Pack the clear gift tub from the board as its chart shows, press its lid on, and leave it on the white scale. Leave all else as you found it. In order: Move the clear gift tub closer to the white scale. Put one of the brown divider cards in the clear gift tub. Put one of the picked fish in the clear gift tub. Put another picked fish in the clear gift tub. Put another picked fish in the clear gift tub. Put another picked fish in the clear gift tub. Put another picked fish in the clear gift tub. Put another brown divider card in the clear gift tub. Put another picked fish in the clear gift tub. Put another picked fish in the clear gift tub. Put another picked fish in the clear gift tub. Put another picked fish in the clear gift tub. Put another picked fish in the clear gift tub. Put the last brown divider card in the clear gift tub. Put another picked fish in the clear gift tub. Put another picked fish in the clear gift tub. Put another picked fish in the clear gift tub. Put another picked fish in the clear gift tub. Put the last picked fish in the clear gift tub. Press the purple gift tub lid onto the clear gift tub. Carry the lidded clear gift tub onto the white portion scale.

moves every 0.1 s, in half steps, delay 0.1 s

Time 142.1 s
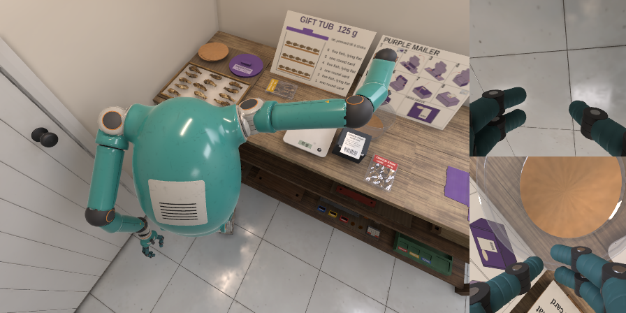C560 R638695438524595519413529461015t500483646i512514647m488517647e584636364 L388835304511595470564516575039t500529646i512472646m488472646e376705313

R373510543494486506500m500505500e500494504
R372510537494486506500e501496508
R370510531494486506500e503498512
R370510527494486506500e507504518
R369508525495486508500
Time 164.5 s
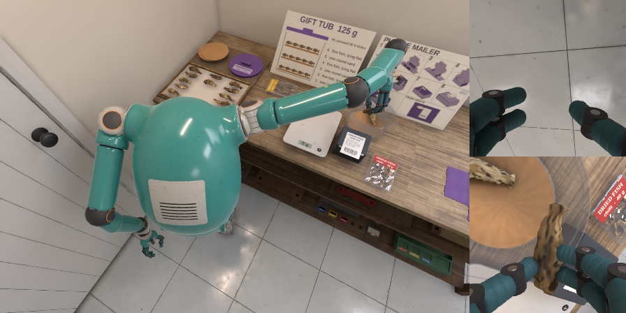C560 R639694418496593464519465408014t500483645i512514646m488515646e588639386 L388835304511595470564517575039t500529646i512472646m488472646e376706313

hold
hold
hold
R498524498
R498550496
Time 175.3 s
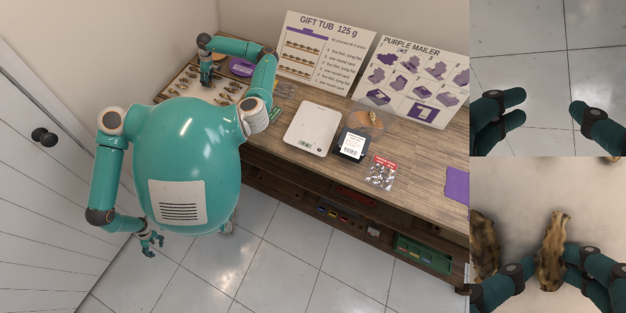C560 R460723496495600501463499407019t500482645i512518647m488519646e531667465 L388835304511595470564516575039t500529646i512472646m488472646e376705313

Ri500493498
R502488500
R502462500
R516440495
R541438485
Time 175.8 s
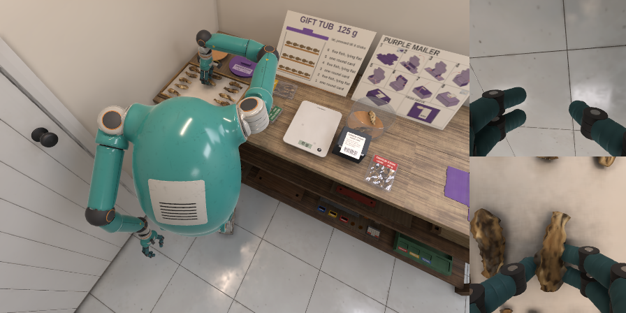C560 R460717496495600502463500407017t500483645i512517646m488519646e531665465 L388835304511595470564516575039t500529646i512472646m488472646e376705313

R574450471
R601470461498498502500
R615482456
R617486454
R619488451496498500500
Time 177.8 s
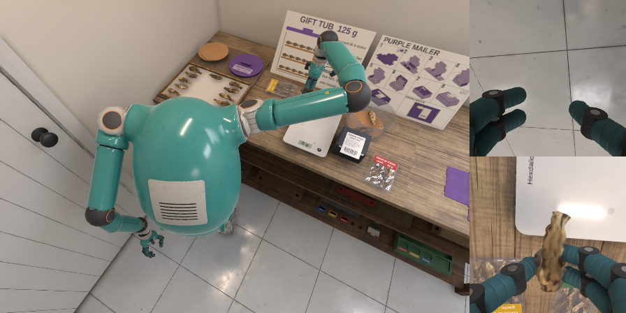C560 R581697450491600497467494406017t500483645i512517646m488519646e586635378 L388835304511595470564516575039t500529646i512472646m488472646e376705313

R617488454498498500500
R619492453498498500500
R619496453e502506500
R619500453498498500500e507512510
R617502454e510514521
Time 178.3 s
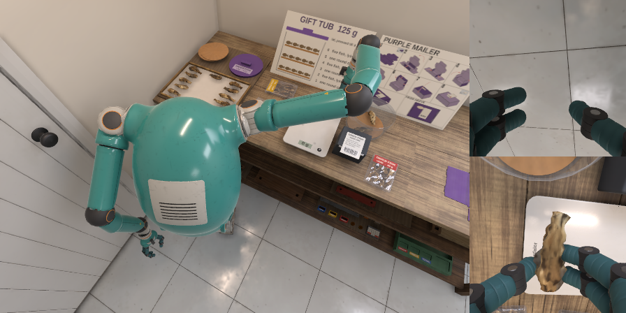C560 R613694437490599496469493405017t500483645i512517646m488519646e585633373 L388835304511595470564516575039t500529646i512472646m488472646e376706313

R613502456e512516531
R596502463498498498500
R570502475
R541502485
R518502495
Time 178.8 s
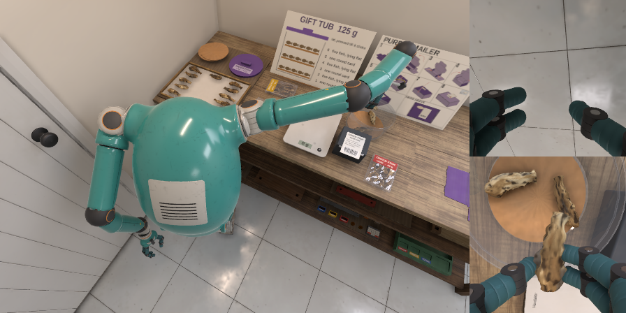C560 R638695427489599495470492405017t500483645i512517646m488519646e588638381 L388835304511595470564517575039t500529646i512472646m488472646e376705313

R504500500
hold
hold
R498526500
R496552502502502500500
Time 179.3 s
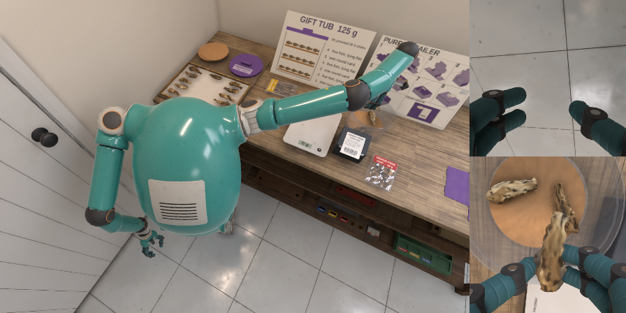C560 R639695427490599494470492405017t500483645i512517646m488519646e588638382 L388835304511595470564516575039t500529646i512472646m488472646e376706313

R494566502502504500500
R494568502502504500500
R492568503502504500500
R494564502502504498500
R496552502
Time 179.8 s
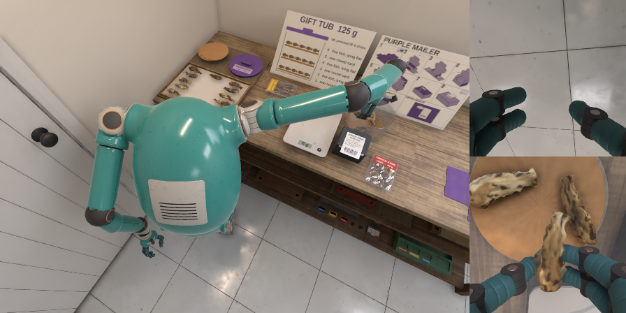C560 R638711428490599496467493406017t500483645i512517646m488519646e588639382 L388835304511595470564517575039t500529646i512472646m488472646e376706313

R496538500
R496530500
R498526500
R500516500
hold
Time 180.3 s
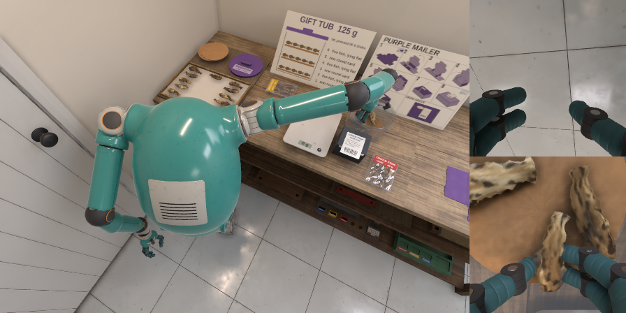C560 R637723428490599496466493406017t500483645i512517646m488519646e589641384 L388835304511595470564516575039t500529646i512472646m488472646e376705313

hold
hold
Rt500504499i500497500m500496499
Rt500499500i500499500m500499500
Rt500498500i500501500m500502500
Rt500497500i500503500m500503500
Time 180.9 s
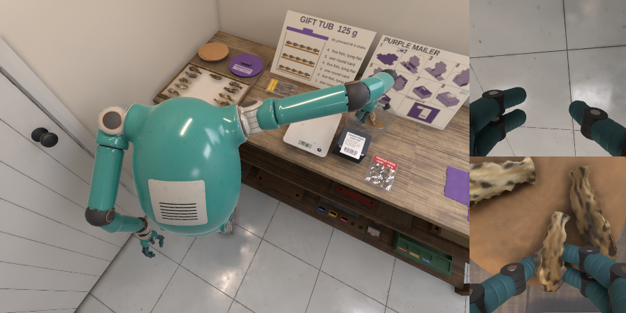C560 R637723428490599496466493406018t500483645i512517647m488519646e589641384 L388835304511595470564516575039t500529646i512472646m488472646e376705313

Rt500497500i500504500m500504500
Rt500494500i500506500m500506500
Rt500494500m500503500
Rt500494500i500504500
Rt500495500
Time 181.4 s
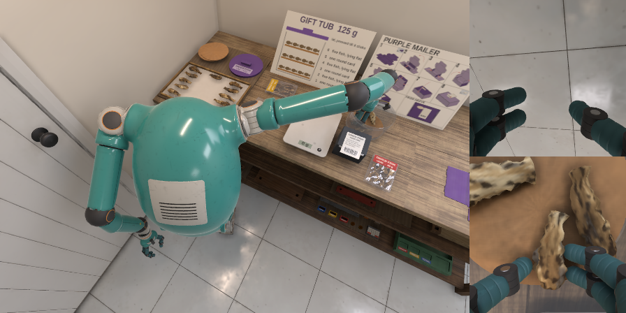C560 R637723428490599496466493406030t500476645i512523647m488524646e589641384 L388835304511595470564516575039t500529646i512472646m488472646e376706313

hold
R500488502
R500466502e499498488
R500442500t500501500e497494482
R504422498e495490482
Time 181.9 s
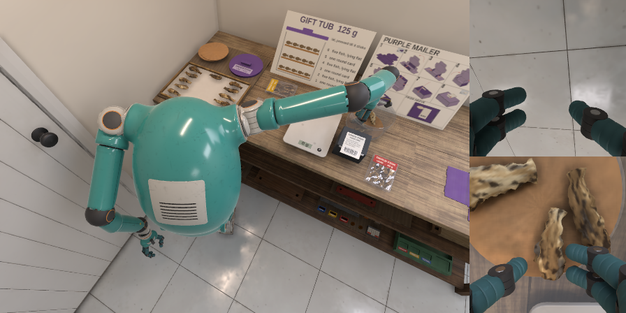C560 R637718428490599497466493406035t500472645i512525647m488524646e589640383 L388835304511595470564517575039t500529646i512472646m488472646e376705313

R504410498t500502500
R500404500
R472422508500502502500
R427450521502504502500
R392476532502504500500e482476451
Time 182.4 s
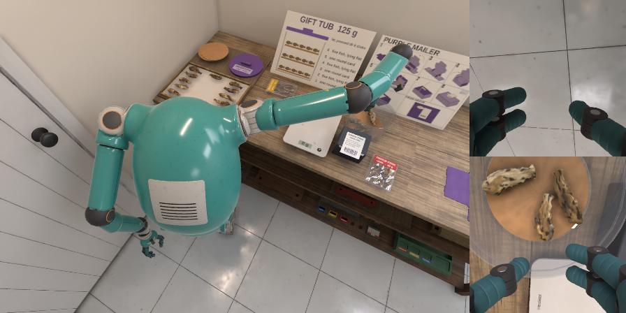C560 R635697428490599497465494406033t500474645i512525647m488524646e587637378 L388835304511595470564517575039t500529646i512472646m488472646e376705313

R378490535502504500500e485484455
R376498535502506502500
R376502537502506502500
R374506537500506502500
R374510537500504502500e500500502
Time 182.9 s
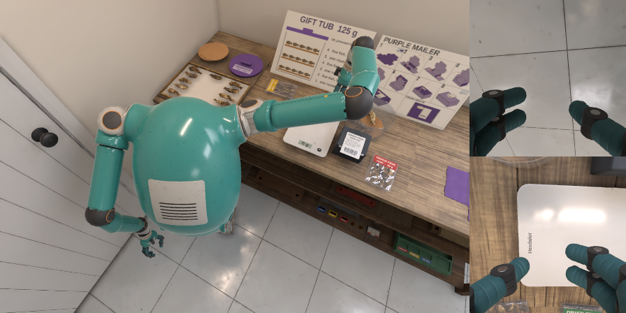C560 R604694437491600499461496408033t500474645i512525647m488524646e583631368 L388835304511595470564517575039t500529646i512472646m488472646e376705313

R374516535502504502500e505506510
R376518535502506502500e508506522
R376518537502506502500e513508535
R376518537502504502500e518514549
R376518537502504502500e519520563
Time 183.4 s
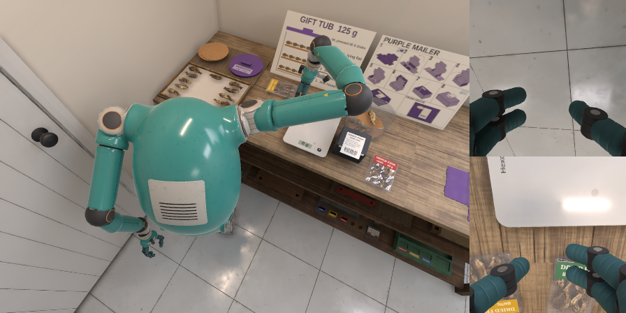C560 R570697446492600500457497410033t500474645i512525647m488524646e584632372 L388835304511595470564516575039t500529646i512472646m488472646e376705313

R378518535502506502500e520530577
R378518535500506502500
R378516535502506500500
R378518535502506500500
R378518535502506500500
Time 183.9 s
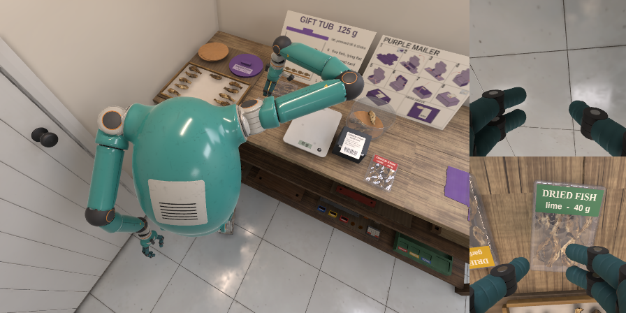C560 R534702456492600503452499412033t500474645i512525647m488524646e588641396 L388835304511595470564517575039t500529646i512472646m488472646e376705313

R376518535
R376518535502506502500
R380518535502506502500e431544629
R382518534502506500500e416534620
R400514529
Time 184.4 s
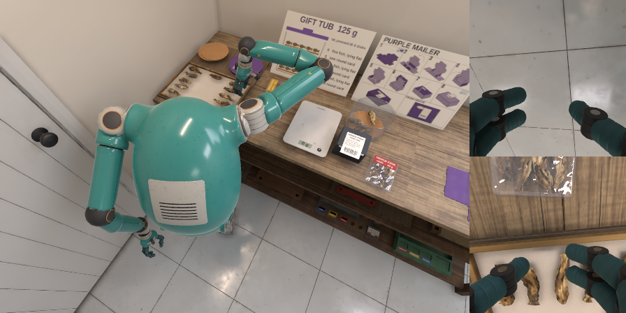C560 R501707465492600504448499415033t500474645i512525647m488524646e577657433 L388835304511595470564516575039t500529646i512472646m488472646e375706313

R427510519
R457506511500502500500
R482502505
R496502500
R500500498502500502500
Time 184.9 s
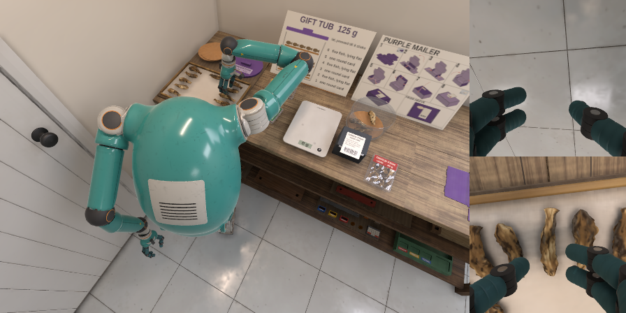C560 R487709469493600504446500416033t500474645i512525647m488524646e563662449 L388835304511595470564516575039t500529646i512472646m488472646e376705313

hold
R500500500
R496510504t500501500i500498500m500499500
R487526513498498498500t500505499i500495499m500496499
R483536515498496496500t500501500i500498500m500499500
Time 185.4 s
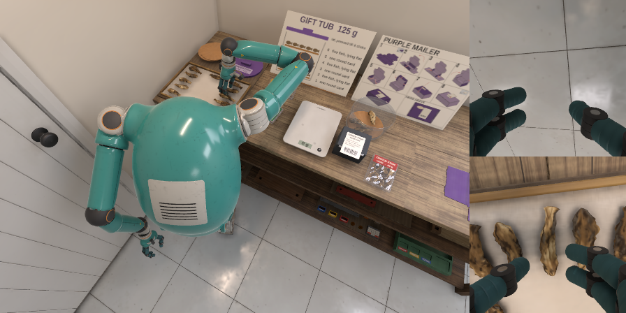C560 R486711470492600505446500416032t500475645i512524647m488524646e563662449 L388835304511595470564516575039t500529646i512472646m488472646e376705313

R487538513i500501500
R492534507500498500500t500498501
R496530502
R498528500m500501500
R500524500
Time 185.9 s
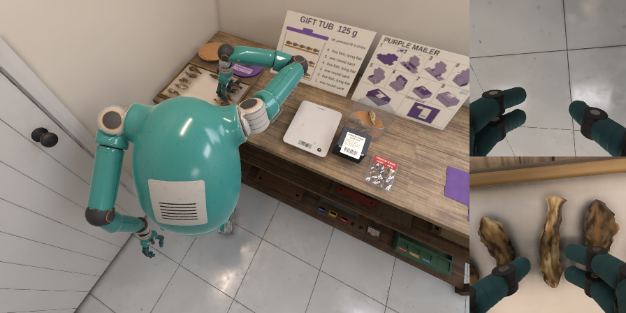C560 R483719472493600504448500414031t500475645i512524647m488523646e559668452 L388835304511595470564517575039t500529646i512472646m488472646e376705313

R500518500
hold
R500504500
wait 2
Rt500505500i500496500m500496500
hold
Rm500496500
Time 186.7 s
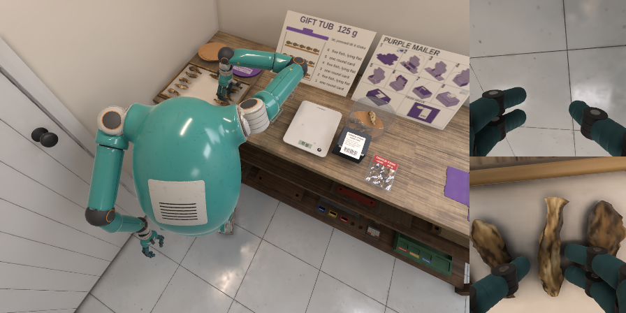C560 R483723472493600504448500414030t500476646i512523646m488522646e559670452 L388835304511595470564516575039t500529646i512472646m488472646e376705313

Rt500506500i500496500m500496500
Rt500505500i500496500m500496500
Rt500506500i500495500m500496500
Rt500506499m500496500
Rt500506499i500495500m500496500
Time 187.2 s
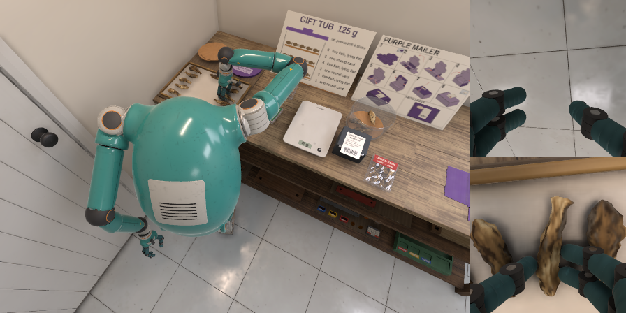C560 R483723472493600504448500414020t500481646i512520646m488517646e559669452 L388835304511595470564516575039t500529646i512472646m488472646e376705313

Rt500506499i500495500m500495500
Rt500501500i500499500m500501500
Rt500504498i500498499m500498499
Rt500507497i500496499m500495498
Rt500509496i500494498m500492497
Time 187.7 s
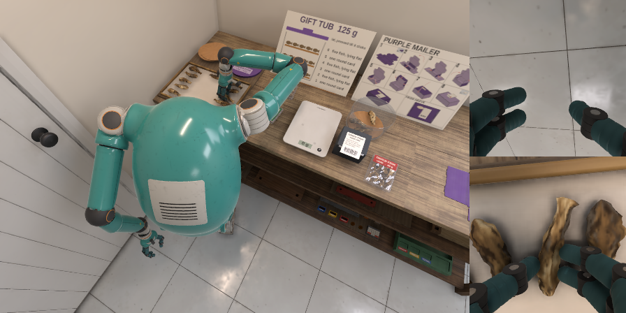C560 R483723472493600504448500414016t500484646i512518646m488516647e559670452 L388835304511595470564516575039t500529646i512472646m488472646e376705313

hold
R502490502
R502462502
R518440497500496498500
R545436485498486496500
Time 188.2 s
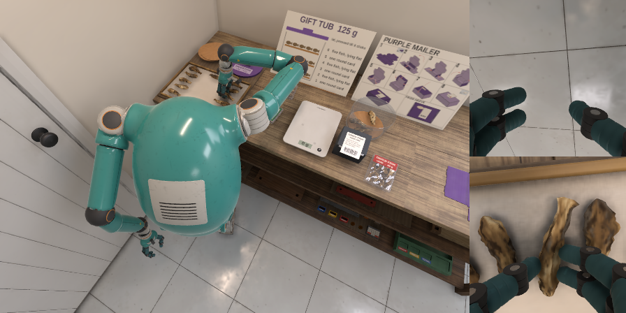C560 R484717472493600504448500414014t500485645i512518646m488515646e559668452 L388835304511595470564517575039t500529646i512472646m488472646e376705313

R576450474496478494500e555454452
R604468469493472492500
R618480464493466490500
R622486461491464491500
R622486461491466491500
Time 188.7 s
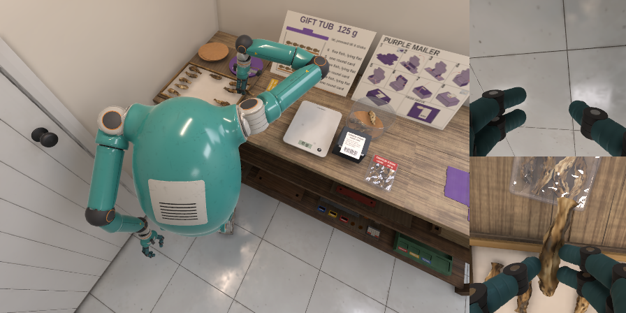C560 R505708465499600500468499405014t500485645i512518646m488515646e574658437 L388835304511595470564516575039t500529646i512472646m488472646e376705313

R622484461491466491500
R622484461489464493500
R620486461489466493500
R622486461489466493500
R622486461489464493500
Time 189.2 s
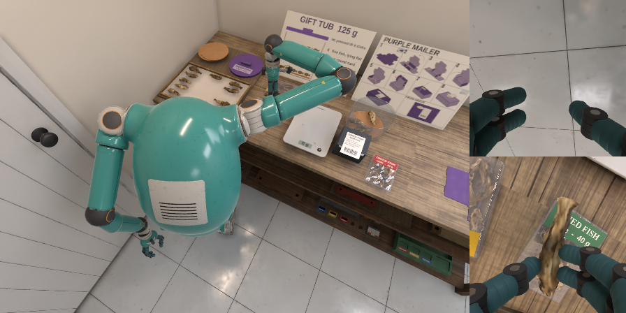C560 R542703454509599492502492400014t500485645i512518646m488515646e588647407 L388835304511595470564516575039t500529646i512472646m488472646e376705313

R620486461488464495500
R620484461488466495500e492466420
R622484463488466495500
R622486463488466495500
R622486461486466495500
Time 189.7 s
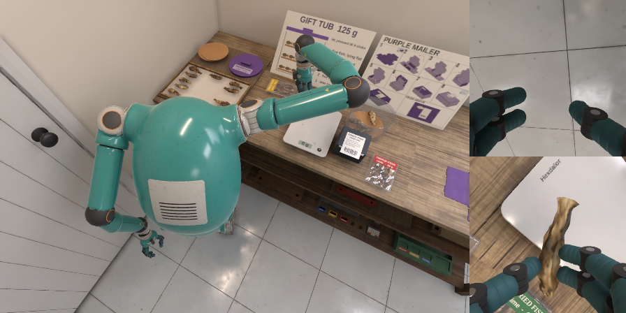C560 R575699444517597485532480407014t500485645i512518646m488515646e587636383 L388835304511595470564517575039t500529646i512472646m488472646e376705313

R622484461486464495500
R620486461486466497500
R622486461484466497500e492494478
R622488461484466497500e497502488
R620490463484466497500e500502496
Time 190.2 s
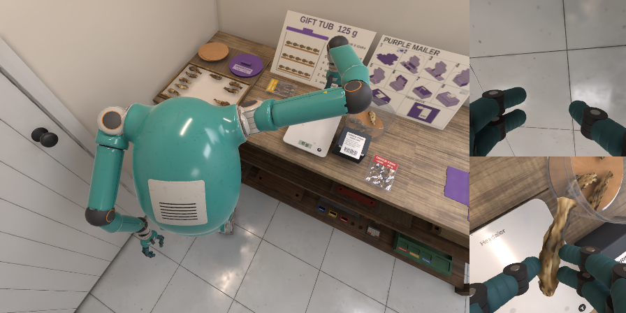C560 R608695433525594478558467425014t500485645i512518646m488515646e584631373 L388835304511595470564516575039t500529646i512472646m488472646e376706313

R622492463484466497500e502502504
R622498461482466499500
R620502461482468499500
R618504466482468499500
R600504471484472499500
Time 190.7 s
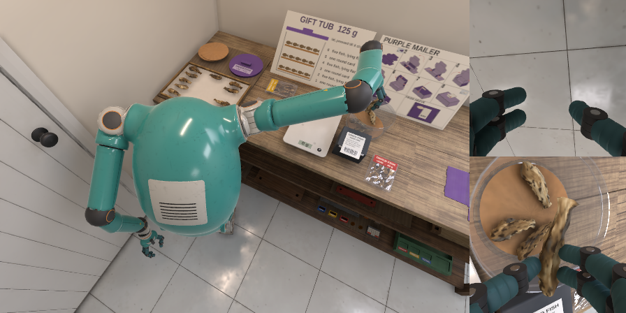C560 R642694423533590472576457452014t500485645i512518646m488515646e584632375 L388835304511595470564516575039t500529646i512472646m488472646e376705313

R573504481488480499500
R543502489492488499500
R518500497
R504500500500498498500
hold
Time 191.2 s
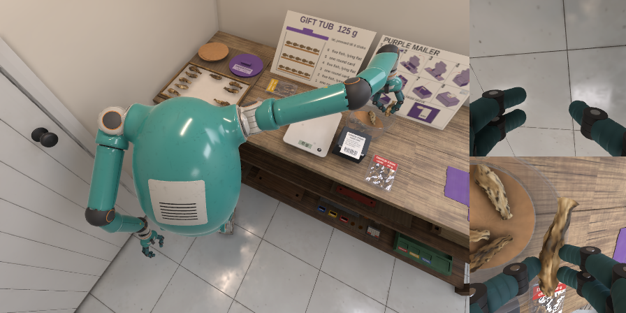C560 R656694419537588469582454466014t500485645i512518646m488515646e586635380 L388835304511595470564516575039t500529646i512472646m488472646e376706313

hold
R500526500500496502500
R502550500500492506500
R502564498503490508500e506514502
R504566498503488508500
